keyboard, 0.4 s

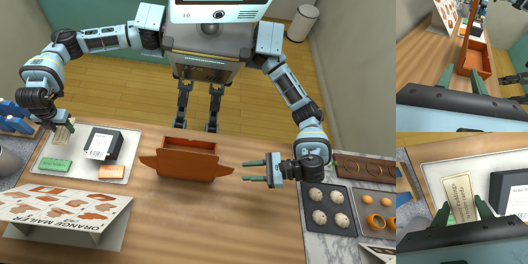R -485 792 440, 0 100 1, 100 0 0, 57. L 228 707 255, -87 47 10, 10 -2 99, 40. Base. Camera 898, 7 86 50, 100 -8 0

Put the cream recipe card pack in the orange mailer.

R> r5 x10
